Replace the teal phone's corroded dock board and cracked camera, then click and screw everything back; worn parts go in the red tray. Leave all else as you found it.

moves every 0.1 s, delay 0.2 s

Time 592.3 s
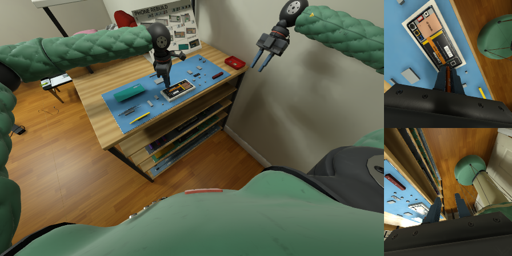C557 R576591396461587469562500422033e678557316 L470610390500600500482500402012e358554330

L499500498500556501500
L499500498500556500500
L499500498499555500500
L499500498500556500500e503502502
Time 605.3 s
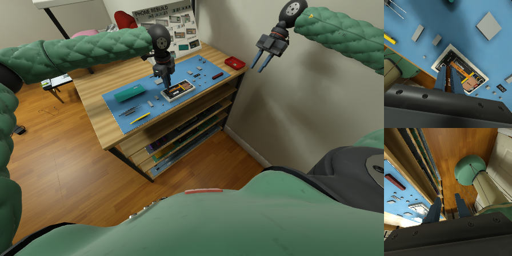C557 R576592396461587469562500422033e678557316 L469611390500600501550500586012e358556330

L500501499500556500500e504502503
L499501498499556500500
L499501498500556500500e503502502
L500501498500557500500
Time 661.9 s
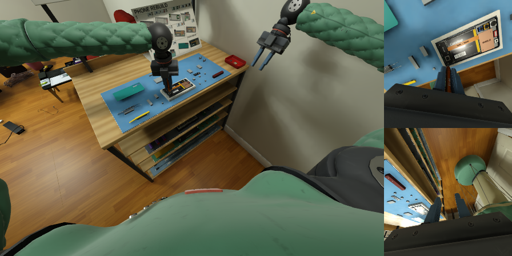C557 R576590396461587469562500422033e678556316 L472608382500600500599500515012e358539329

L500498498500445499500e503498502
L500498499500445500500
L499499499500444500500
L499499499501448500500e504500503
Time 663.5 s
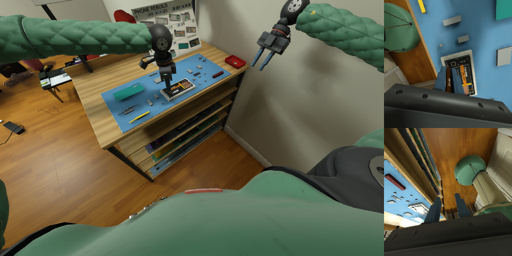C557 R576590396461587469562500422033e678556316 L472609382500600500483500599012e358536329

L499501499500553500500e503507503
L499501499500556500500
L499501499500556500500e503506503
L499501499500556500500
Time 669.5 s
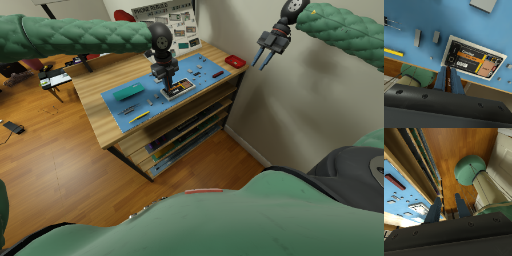C557 R576590396461587469562500422033e678556316 L472608382499600500564501577012e358536329

L499499499500448500500
L500498499500464500500
L500498499501481500500
L499498499501493500500
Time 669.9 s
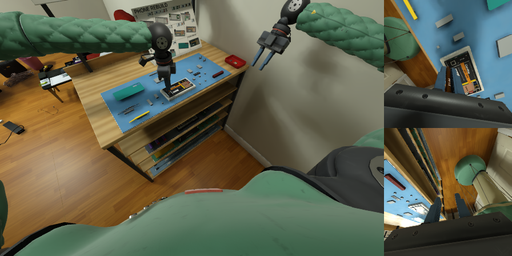C557 R576589396461587469562500422033e678556316 L472608382499600500493500600012e359534329

L499499498500498499500
hold
L499499499500500500500
hold
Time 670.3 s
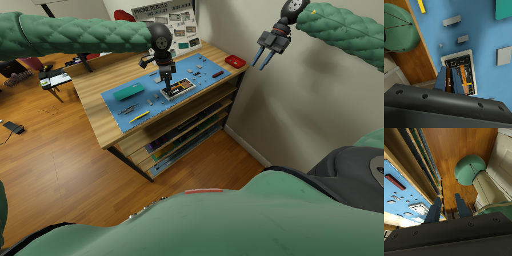C557 R576589396461587469562500422033e678556316 L472608382500600500483500598012e358534329

L499500499500501500500
L499502499500506500500e503502503
L499501499500525500500
L500501499500544500500e504506504
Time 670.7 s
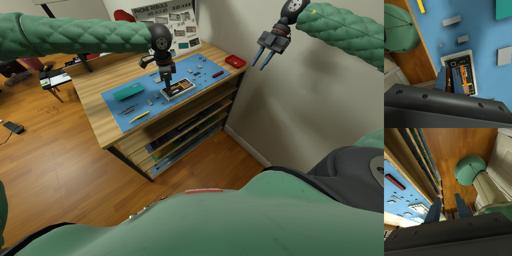C557 R576589396461587469562500422033e678556316 L472608382500600500484500599012e358534329

L500501499500553500500
L499501499500555500500e502509503
L499501499500555499500
L499501499500556499500e503508503
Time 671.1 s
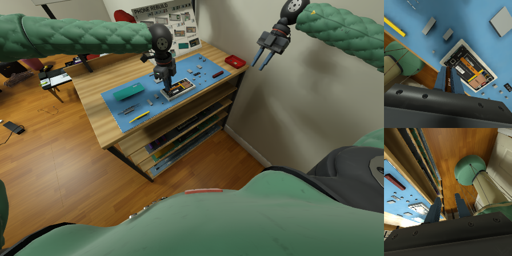C557 R576590396461587469562500422033e678556317 L472609382499600500547500588012e359535330

L500501499500557500500
L500501499501556500500e503506503
L500501499500556500500
L500501499500556500500
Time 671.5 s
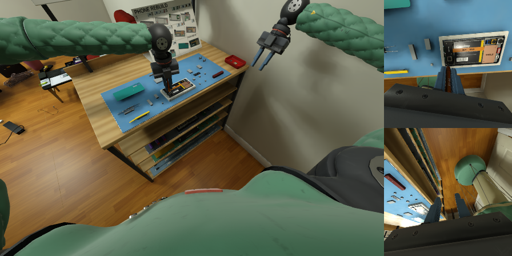C557 R576590396461587469562500422033e678556317 L472609383499600500597501525012e358537330

L500501499500556499500e503506503
L499501498500555499500
L499501498500555500500
L499501498500556500500e503507503
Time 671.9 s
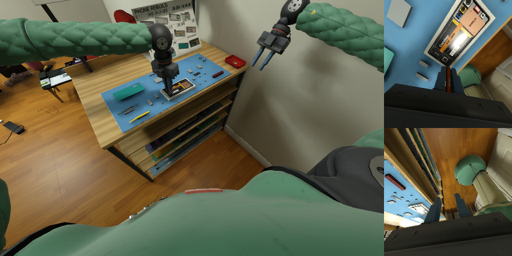C557 R576590396461587469562500422033e678556316 L472609383500600500584500446012e358538330

L500501498500556500500
L500501498500556500500
L499501498499556500500e503506503
L499501499499555500500
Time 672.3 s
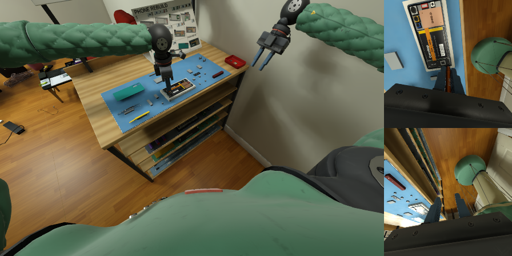C557 R576590396461587469562500422033e678556316 L472609383499600501516501401012e358540329

L499501498500555500500e504505503
L499501498500556500500
L499501498500557500500
L499501498499556500500e503505503
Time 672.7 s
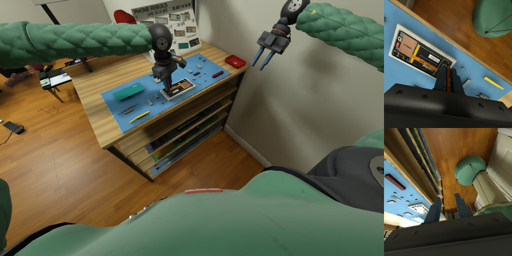C557 R576589396461587469562500422033e678556316 L472608383499600501439500421012e358540330

L499501498499556500500
L499501498500556500500
L499501498500556500500e504505503
L499501499499556500500
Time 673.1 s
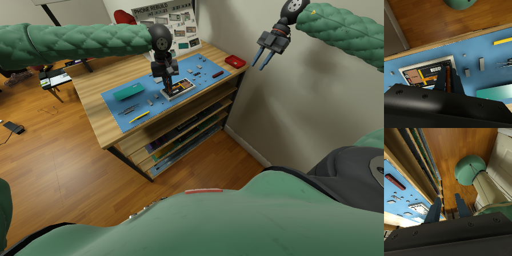C557 R576590396461587469562500422033e678556316 L472609383500600500400500492012e358542330

L499501499499556500500
L499501498500553500500e503506503
L499501498501539500500
L499501498500524500500
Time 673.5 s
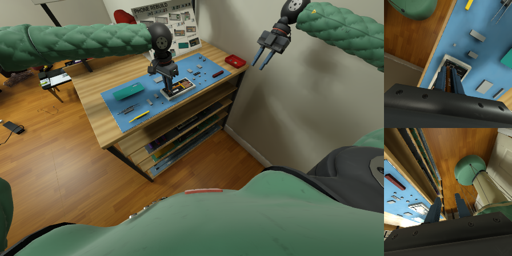C557 R576589396461587469562500422033e678556317 L472608383500600500426500568012e357543330

L499501499500511500500
hold
hold
L499495499500500500500
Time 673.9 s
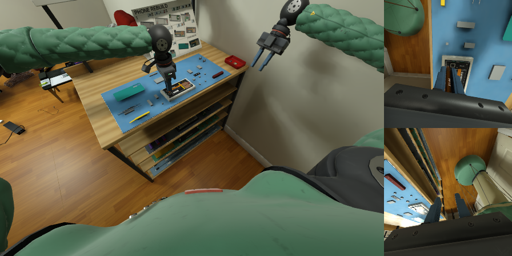C557 R576590396461587469562500422033e678556316 L472609383500600501451499587012e357544330

L499490499
L503487501500497500500
L508488505500492500500e513494509
L518492512500484500500e523494516
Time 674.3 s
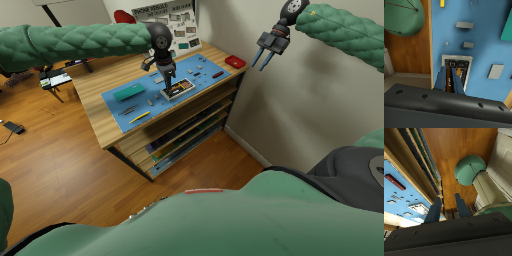C557 R576590396461587469562499422033e678556316 L472607383500600500451499587012e357543329

L527496519500476500500
L534498525500469500500
L538499528500465500500
L540498529501463500500e547500526
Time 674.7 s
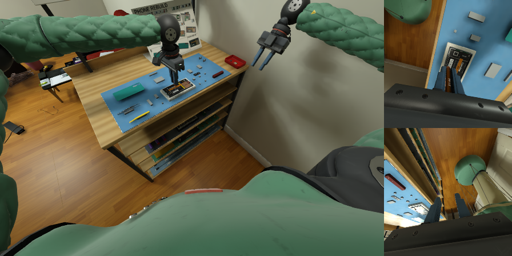C557 R576590396461587469562500422033e678556316 L481604389499600500428500570012e365540335

L541498529501463500500e548499524
L541497529501464499500e548503522
L541498529501463500500e551505521
L540499529501463500500e552504519
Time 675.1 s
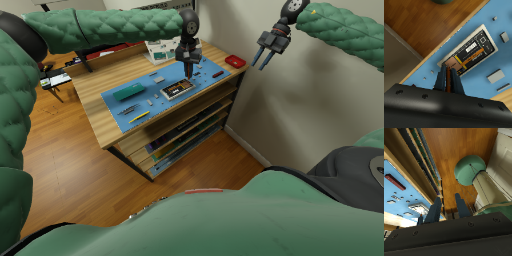C557 R576590396461587469562499422033e677556316 L499604403500600499402500521012e383539345

L541498530501463500500e554503517
L540498529501464500500e556502515
L541498529501463500500
L540498529501463500500
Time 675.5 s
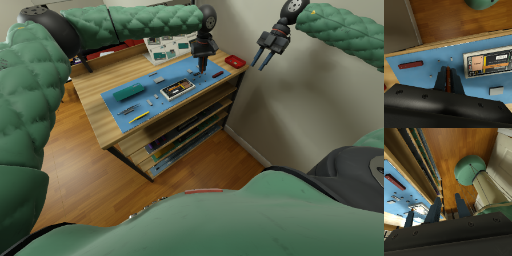C557 R576590396461587469562499422033e677556316 L516604416500600499406499467012e404540352

L539498529501464500500
L536498526501466500500e560505506
L531498522502471500500
L523499517502479500500
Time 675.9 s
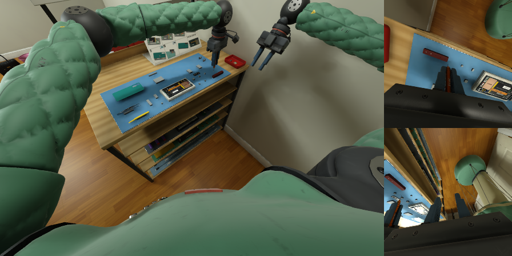C557 R575590396461587469562499422033e677556316 L534604429500600499437499423012e426540357

L516503511501485500500
L508507506500491500500
L502510502
L499509500
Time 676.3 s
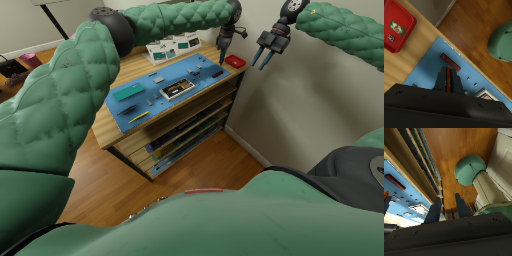C557 R575590396461587469562500422033e676556316 L543605436500600499462499407012e442541358

L499505498
L499501498
hold
hold
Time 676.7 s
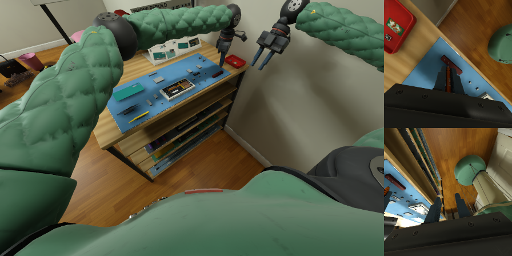C557 R575590396461587469562500422033e677556316 L544609436500600499463499407012e443544358

hold
hold
hold
L499498498
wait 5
L499499499
L499501499
L499502498
L499501498
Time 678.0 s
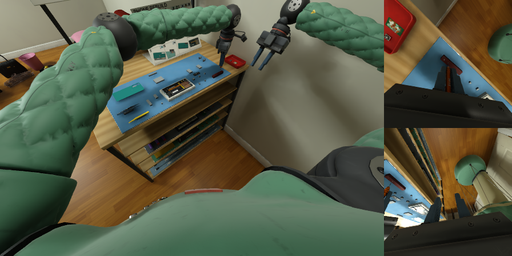C557 R575590396461587469562500422033e677556316 L543609436500600499463499407012e443544358

hold
L499499499
hold
hold
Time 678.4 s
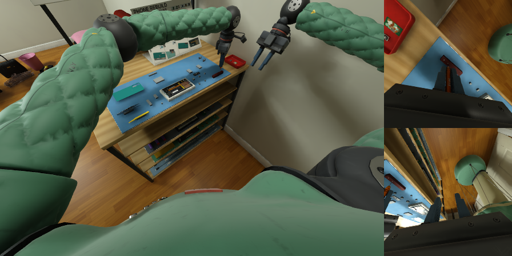C557 R575590396461587469562500422033e677556316 L543610436500600499463499407012e443545358

L499498499
L499497499
L499495499
L499495498
L499496498
hold
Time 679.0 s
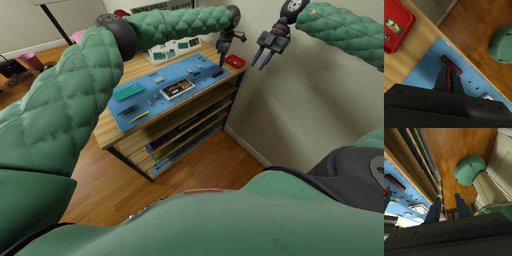C557 R575590396461587469562499422033e677556316 L543610436500600499463499407012e443544358

hold
hold
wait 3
Re498496503 L499495498
L500492498
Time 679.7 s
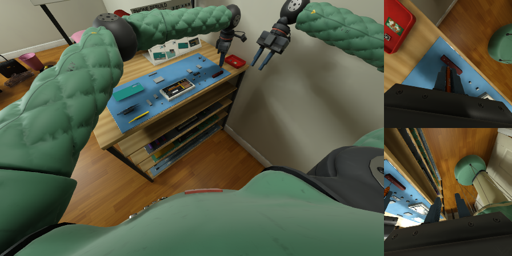C557 R575590396461587469562500422033e677556316 L543609436500600499463499407012e443544358

L500490499
L499492498
L499492499
hold
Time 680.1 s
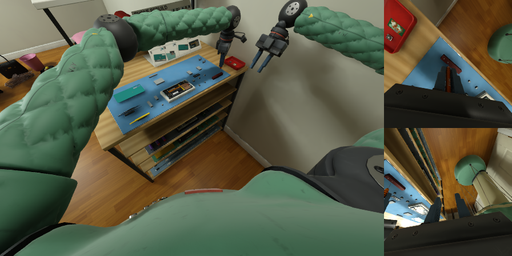C557 R575592396461587469562499422033e677557316 L543609436500600499463499407012e443545358

hold
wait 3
L499502498
L499506498501499499500
L499507498
